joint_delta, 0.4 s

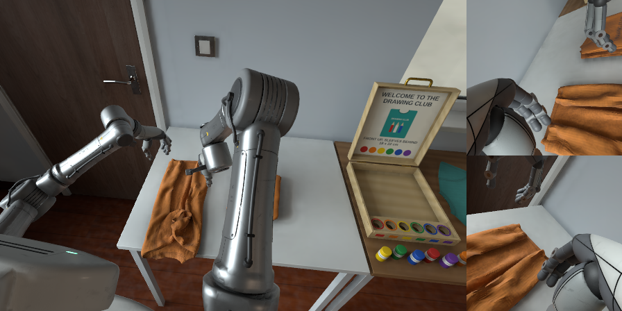R joints 129 30 -144 99 -114 9 -84, 639 -68 137, 1 1 -100, 92 40 2, 47, tips 13 19 134, 25 82 135, 7 83 135, -11 83 132. L joints 53 38 -33 100 59 -79 10, 718 140 147, 0 0 -100, -74 67 0, 47, tips 13 -19 134, 25 -82 136, 6 -82 135, -11 -83 132. Torso joints 633. Base. Camera 25 -223 863, 71 7 -70, 13 -99 4

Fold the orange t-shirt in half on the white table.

R438500529384773588275500t500501500i500499500m500499500r500500500 L503475485462447518539499t500500500i500500500m500500500r500500500 B500500500
